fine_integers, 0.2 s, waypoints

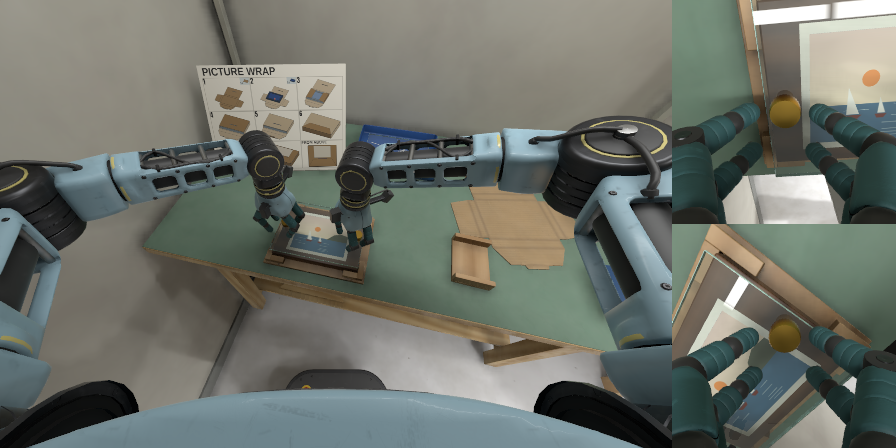R 449 -36 66, 0 0 -100, -91 -40 0, 38, tips 18 -27 131, 19 27 131, -19 27 131, -19 -27 131. L 480 137 67, 0 0 -100, -31 -95 0, 37, tips 18 27 131, 19 -26 131, -19 -26 131, -19 27 131. Base. Head 0 55. Camera 127 1 581, 57 0 -82, 0 -100 0
44874,-3631,6586,26323,-17142,-56,3780,1833,-2692,13080,1857,2708,13135,-1857,2657,13091,-1857,-2665,13095,48047,13655,6651,-31007,4905,-21,3713,1811,2695,13124,1857,-2638,13093,-1857,-2618,13085,-1857,2662,13094,0,0,0,12,9610

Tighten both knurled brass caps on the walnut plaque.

44274,-4032,6586,29099,-11799,-67,3668,1833,-2538,13081,1857,2511,13133,-1857,2506,13094,-1857,-2512,13097,47848,13055,6651,-31373,-1101,2,3604,1812,2492,13126,1857,-2492,13090,-1857,-2558,13091,-1857,2515,13092,-3,-12,6,16,9589
